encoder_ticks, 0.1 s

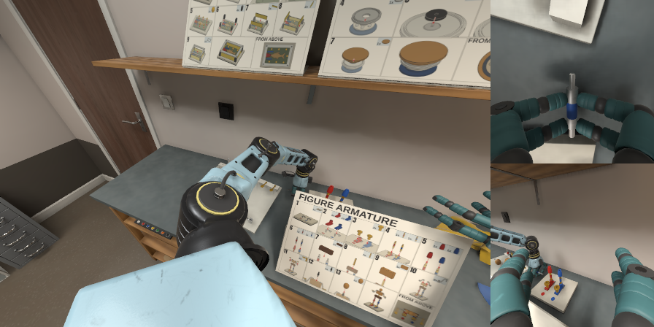R joints 68 -2 -53 42 -55 45 -167, 643 164 337, 21 97 -8, 98 -21 0, 112, tips 19 -66 131, 19 66 131, -19 66 131, -19 -66 131. L joints 72 55 -103 44 -76 63 41, 498 541 14, 0 0 -100, 58 81 0, 8, tips 19 12 108, 19 -12 108, -19 -12 108, -19 12 108. Torso joints 803. Base. Head 72 38. Camera 81 85 655, 23 75 -62, 95 -30 0
2821,2029,1449,2528,1420,2563,150,112,19,-66,131,19,66,131,-19,66,131,-19,-66,131,2863,2679,872,2544,1185,2765,2509,8,19,12,108,19,-12,108,-19,-12,108,-19,12,108,803,0,0,2048,2872,2484

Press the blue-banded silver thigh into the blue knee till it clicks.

2820,2030,1449,2529,1420,2562,151,112,19,-66,131,19,66,131,-19,66,131,-19,-66,131,2890,2709,870,2593,1169,2776,2530,0,19,9,106,19,-7,105,-19,-8,105,-19,7,104,803,0,0,2048,2872,2484
